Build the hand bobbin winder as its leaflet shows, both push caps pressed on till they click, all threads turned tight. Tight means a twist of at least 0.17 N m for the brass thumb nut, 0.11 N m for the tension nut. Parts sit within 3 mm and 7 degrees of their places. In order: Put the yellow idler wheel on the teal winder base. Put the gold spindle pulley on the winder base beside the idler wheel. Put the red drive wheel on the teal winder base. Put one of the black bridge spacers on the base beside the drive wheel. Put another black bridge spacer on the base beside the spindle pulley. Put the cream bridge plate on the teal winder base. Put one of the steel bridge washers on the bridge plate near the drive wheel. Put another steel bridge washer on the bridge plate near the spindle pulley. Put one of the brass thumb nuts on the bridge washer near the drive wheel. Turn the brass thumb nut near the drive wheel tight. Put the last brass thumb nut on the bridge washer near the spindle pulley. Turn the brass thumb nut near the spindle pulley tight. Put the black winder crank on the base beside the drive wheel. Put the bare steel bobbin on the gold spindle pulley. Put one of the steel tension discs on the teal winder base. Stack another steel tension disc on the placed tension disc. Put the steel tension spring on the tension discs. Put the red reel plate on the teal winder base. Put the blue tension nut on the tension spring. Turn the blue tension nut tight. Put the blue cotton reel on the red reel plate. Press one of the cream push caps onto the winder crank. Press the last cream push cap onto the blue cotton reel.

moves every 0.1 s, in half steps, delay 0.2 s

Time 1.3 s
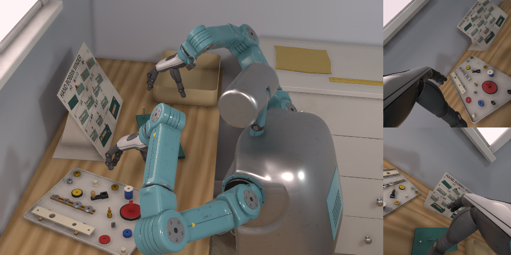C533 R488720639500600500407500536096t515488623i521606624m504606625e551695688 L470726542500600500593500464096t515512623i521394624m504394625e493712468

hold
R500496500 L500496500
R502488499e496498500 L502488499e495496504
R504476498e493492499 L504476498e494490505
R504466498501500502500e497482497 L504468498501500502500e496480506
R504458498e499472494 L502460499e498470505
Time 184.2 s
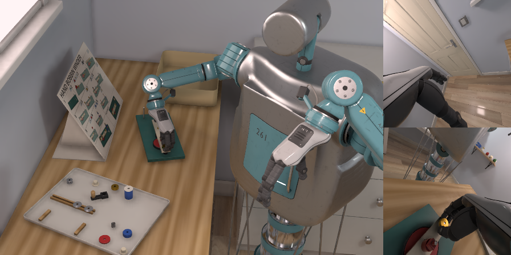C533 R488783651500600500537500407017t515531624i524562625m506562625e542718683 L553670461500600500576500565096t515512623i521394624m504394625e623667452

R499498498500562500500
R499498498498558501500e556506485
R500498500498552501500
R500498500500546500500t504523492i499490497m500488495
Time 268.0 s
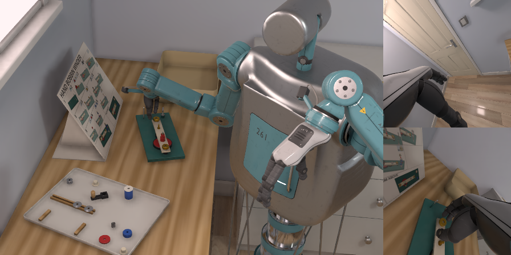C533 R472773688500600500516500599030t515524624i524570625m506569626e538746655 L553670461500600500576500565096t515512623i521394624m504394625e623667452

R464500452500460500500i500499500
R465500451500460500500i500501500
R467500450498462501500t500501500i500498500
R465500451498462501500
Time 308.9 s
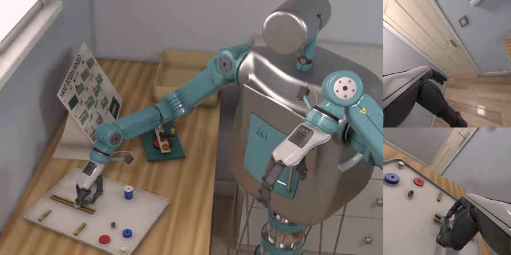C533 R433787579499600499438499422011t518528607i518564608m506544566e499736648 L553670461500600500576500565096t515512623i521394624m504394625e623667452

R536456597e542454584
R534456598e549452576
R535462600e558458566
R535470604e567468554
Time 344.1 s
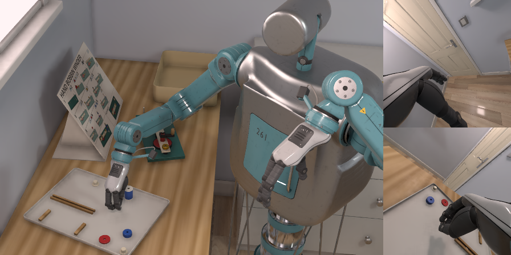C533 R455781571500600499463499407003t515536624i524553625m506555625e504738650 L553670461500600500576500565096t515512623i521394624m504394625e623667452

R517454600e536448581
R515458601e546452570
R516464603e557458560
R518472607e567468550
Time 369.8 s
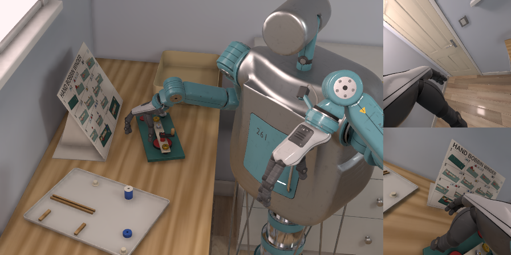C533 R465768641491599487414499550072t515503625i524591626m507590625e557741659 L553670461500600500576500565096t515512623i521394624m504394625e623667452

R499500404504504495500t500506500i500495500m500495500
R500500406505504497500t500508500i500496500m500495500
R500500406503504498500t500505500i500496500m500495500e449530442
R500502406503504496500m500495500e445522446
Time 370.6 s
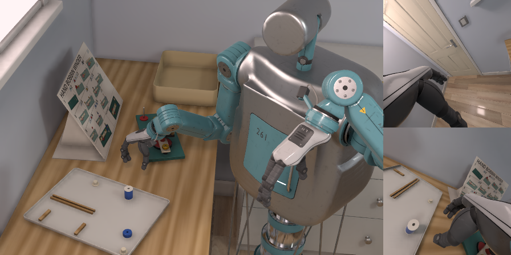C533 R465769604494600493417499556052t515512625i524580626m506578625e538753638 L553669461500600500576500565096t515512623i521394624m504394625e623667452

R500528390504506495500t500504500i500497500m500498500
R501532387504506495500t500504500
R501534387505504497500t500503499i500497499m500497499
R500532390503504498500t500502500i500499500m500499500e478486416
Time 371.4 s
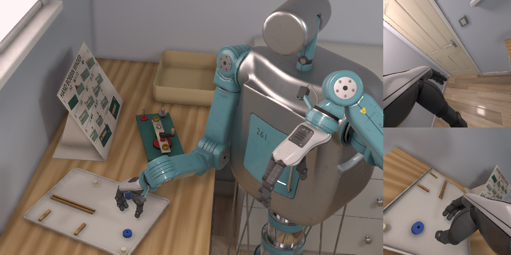C533 R466781556499600500422499562037t515520625i524572626m506573625e524752599 L553670461500600500576500565096t515512623i521394624m504394625e623667452

Rm500501500
hold
Ri500501500
hold
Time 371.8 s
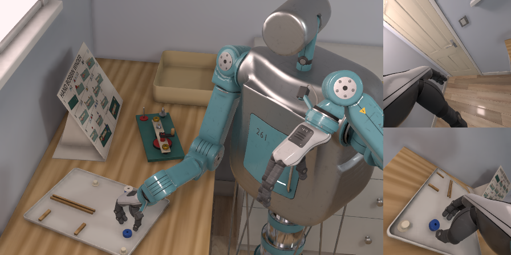C533 R466784551499600501422499563036t515521624i524572626m506573625e522751598 L553670461500600500576500565096t515512623i521394624m504394625e623667452

R498508497499500498500
R493520488
R492528486499498498500
R495532491
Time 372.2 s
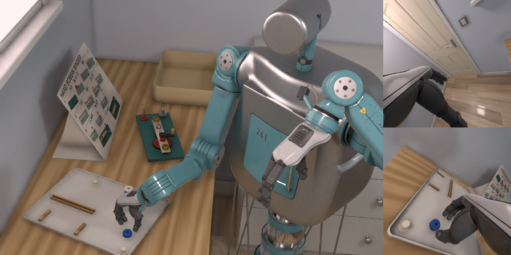C533 R466786551500600500422500563037t515521624i524573626m506573625e522751598 L553670461500600500576500565096t515512623i521394624m504394625e623667452

R498526497
hold
hold
Rt500503500i500497500m500497500
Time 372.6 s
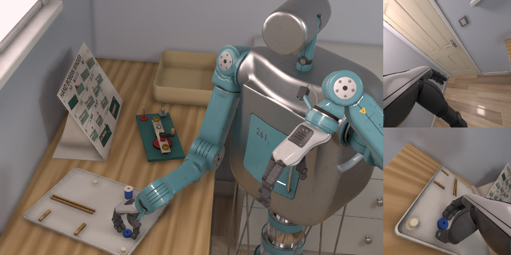C533 R465791549500600500422500562037t515521624i523572625m506573625e522750596 L553670461500600500576500565096t515512623i521394624m504394625e623667452

Rt500505500i500495500m500495500
hold
Rt500505500i500494500m500495500
Rt500505500i500494500m500495500
Rt500505500i500493500m500495500
R502504499499500498500t500502500i500492499m500495500
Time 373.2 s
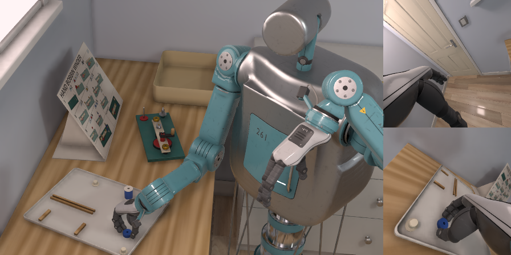C533 R464791549500600500422500563029t515525625i524571626m506568625e522750596 L553670461500600500576500565096t515512623i521394624m504394625e623667452

Rt500499500i500491499m500500499
Ri500491499
Rt500503499i500498499m500498499
Rt501514497i499494498m500493499
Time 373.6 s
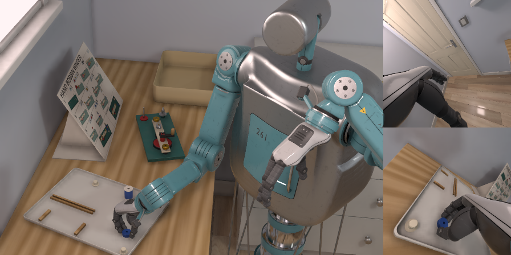C533 R464791549500600500422500563023t515527625i524565626m506565626e522750596 L553670461500600500576500565096t515512623i521394624m504394625e623667452

Rt502523493i498490496m499489497
Rt503528490i498486495m499487495
Ri498486495
hold
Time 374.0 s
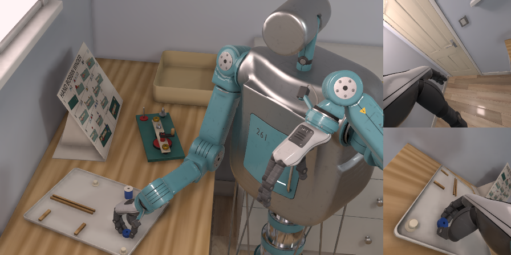C533 R464791549500600500422500563020t515529624i524564626m506564625e522750596 L553670461500600500576500565096t515512623i521394624m504394625e623667452

hold
R502492499
R502480503
R497472523500494500500
R490470547500486500500
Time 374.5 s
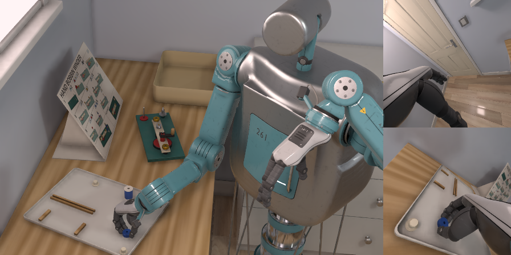C533 R465790549501600500422501563019t516529624i525564625m506563625e522750596 L553670461500600500576500565096t515512623i521394624m504394625e623667452

R485464572500480500500
R482460590500476500500t502525491m500487494
R481458600500472500500e487504608
R480458603500470500500e485496612
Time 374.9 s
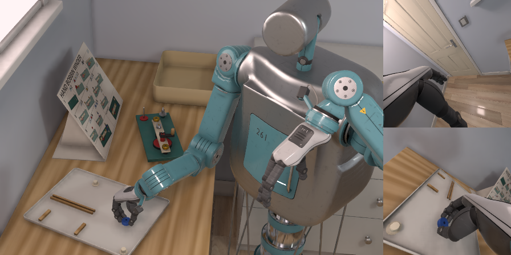C533 R462783561500600499416501554019t516529624i525564625m506563625e521753610 L553670461500600500576500565096t515512623i521394624m504394625e623667452

R480456603502470499500e491488611
R482458602502472499500e496480608
R480460603501472502500
R480466603501472502500
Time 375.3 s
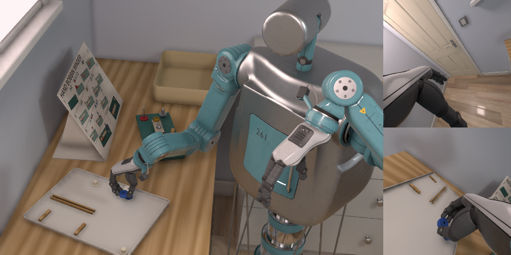C533 R459775580501600499407501537019t515529624i525564625m507563625e519752628 L553670461500600500576500565096t515512623i521394624m504394625e623667452

R479472606500470500500
R478480608502470499500
R479488610502470499500
R481496609500470500500
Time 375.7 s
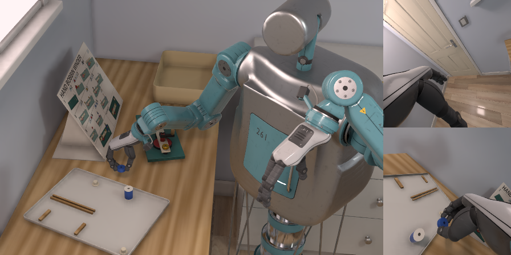C533 R454767604500600500401500513019t515529624i525564625m507563625e523742657 L553670461500600500576500565096t515512623i521394624m504394625e623667452

R489500612501468502500
R496500612501470502500
R508498612499478503500
R517498612498486501500
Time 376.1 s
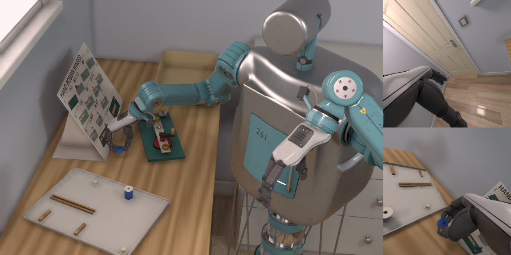C533 R451766628500600501400500490019t515529624i525564625m507563625e534730674 L553670461500600500576500565096t515512623i521394624m504394625e623667452

R529500610500492500500
R536502606502494499500
R543504605502492499500e566480504
R543504605500492500500e559502487
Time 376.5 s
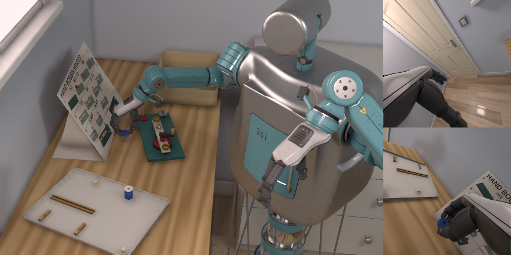C533 R454766648500600500402500481019t515529624i525564625m507563625e545723680 L553670461500600500576500565096t515512623i521394624m504394625e623667452

R544506604500492500500e549506484
R544508604502492499500e536506487
R544512604502492499500t503526491i497487496m499486494e525506488
R543514602500492500500e516498496
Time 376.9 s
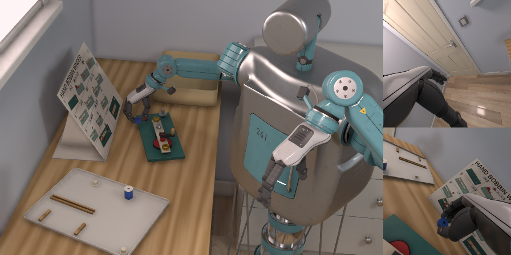C533 R464766673500600500403500474019t515529624i525564625m507563625e559721678 L553670461500600500576500565096t515512623i521394624m504394625e623667452

R543514602500492500500e507488505
R542512603502492499500e499486510
R541512601502492499500
R539512595502494499500
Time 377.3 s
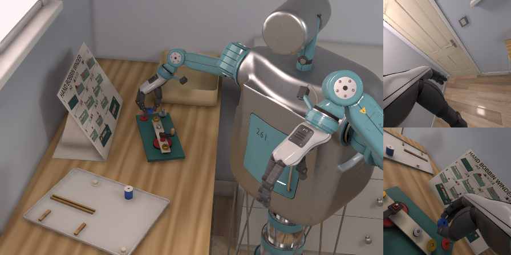C533 R474769695500600499405499469020t516529624i524564625m506563625e561720679 L553670461500600500576500565096t515512623i521394624m504394625e623667452

R529516573503494501500
R520520548
R510514522
R504504507
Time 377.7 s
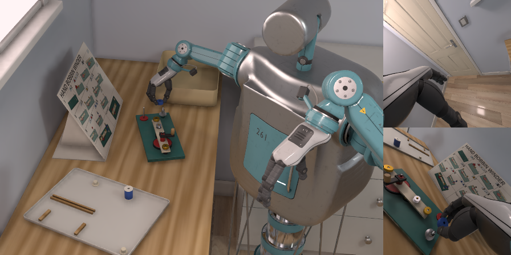C533 R481772712499600500407499464020t516529624i524564625m506563625e558718681 L553670461500600500576500565096t515512623i521394624m504394625e623667452

hold
R500500500
hold
hold
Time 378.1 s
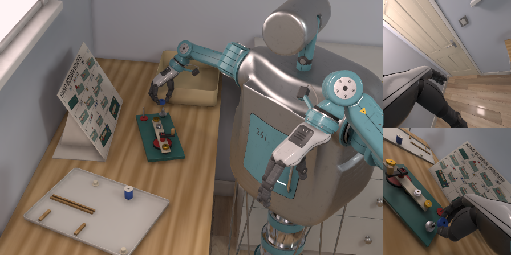C533 R481773714499600500407499464020t516529624i524564625m506563625e557718681 L553670461500600500576500565096t515512623i521394624m504394625e623667452

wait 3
R506508490
R512516480501500497500
R511514482
hold
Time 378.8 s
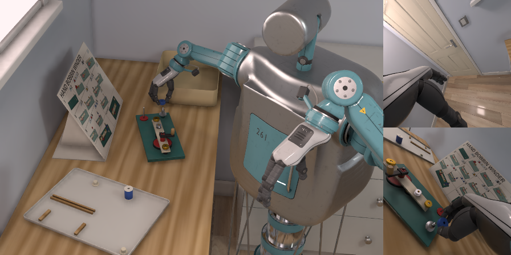C533 R482775713500600501407500464020t516529624i524564625m506563625e559719680 L553670461500600500576500565096t515512623i521394624m504394625e623667452

hold
Rt502525491m500486493
hold
hold
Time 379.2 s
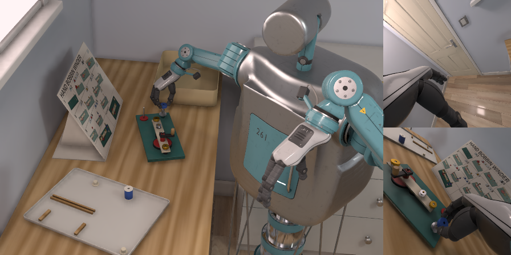C533 R483776711501600501407501464020t516529624i524564625m506563625e560719679 L553670461500600500576500565096t515512623i521394624m504394625e623667452

hold
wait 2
R498502501501500502500
R496508500
R496514500503500501500
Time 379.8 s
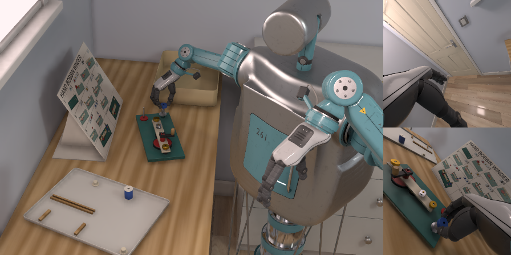C533 R483776711501600501407501464020t516529624i524564625m507563625e560719679 L553670461500600500576500565096t515512623i521394624m504394625e623667452

R498516501
R500512500
hold
hold
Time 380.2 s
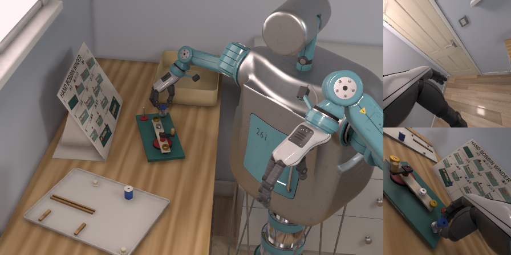C533 R482778711500600502407501464020t516529624i524564625m507563625e559721679 L553670461500600500576500565096t515512623i521394624m504394625e623667452

hold
R501500502497538499500t501523493i498490497m498487494
R501502502496576500500t501520494i498491498m498488495
R500502500497588502500t501518495i498492498m499489495
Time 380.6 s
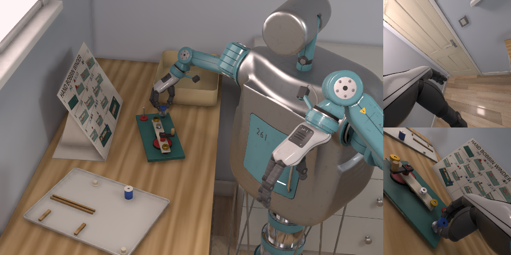C533 R483779711500600502404501473020t516529624i524563625m507563625e561721678 L553670461500600500576500565096t515512623i521394624m504394625e623667452

R500502500498586501500t501517495m500490495e536526462
R500502500500588500500t501516496i499493498m500490496
R500502500500594500500t501515496m499491496e497560445
R500502500501602502500i499494498
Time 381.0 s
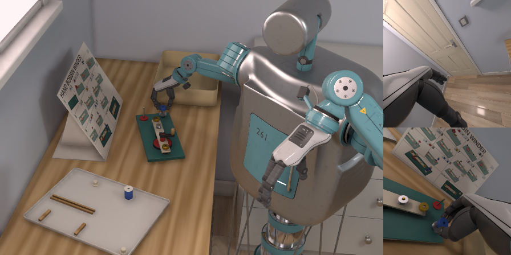C533 R483779711501600500404501528020t515528625i524564626m507563625e568724672 L553670461500600500576500565096t515512623i521394624m504394625e623667452

R500502500501612502500t501515496
R498502501500616500500
R498502501500616500500t501514496
R498502501499614498500m500492497
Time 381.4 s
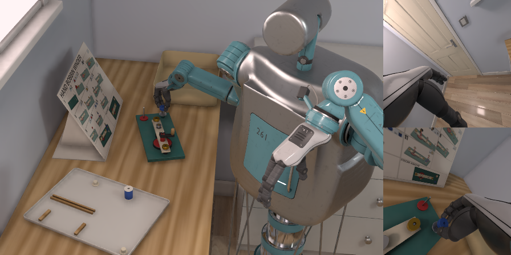C533 R483779711499600500459500591020t515528625i524564625m506563624e558742657 L553670461500600500576500565096t515512623i521394624m504394625e623667452

R500502500499614498500t501511497i499496499m500494497
R500502500501616497500t500504499i500499500m500498499e378506486
R500500500501600497500t500499500i500501500m500501500
R499502498501520497500i500502500m500502500
